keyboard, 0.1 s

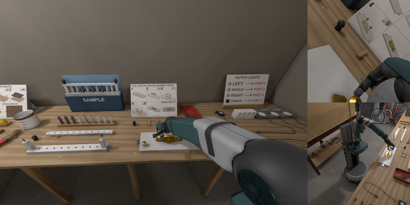R 41 547 469, 0 100 0, -27 0 96, 18, tips 15 24 124, 16 70 125, 7 45 69. Base. Head 12 31. Camera 1451, 0 52 86, 100 0 0

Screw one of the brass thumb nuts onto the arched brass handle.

> middle 0 0 2
